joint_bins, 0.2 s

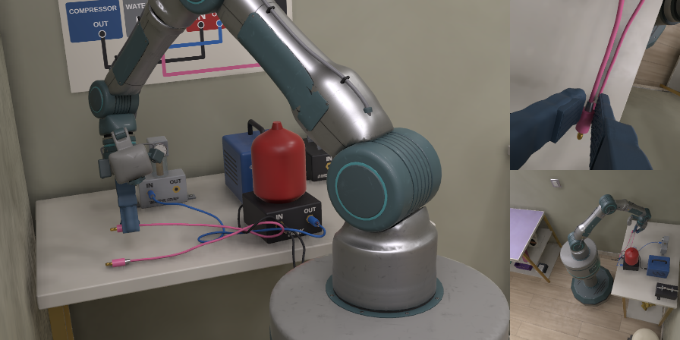R joints -53 42 91 12 63 -62, 320 456 66, -31 -10 -95, -90 -29 33, 12. Torso joints 130. Base. Camera -913 107 606, 94 8 -33, 6 -100 -5

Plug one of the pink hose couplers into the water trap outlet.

140 124 122 137 137 146 1 128 128 128 128
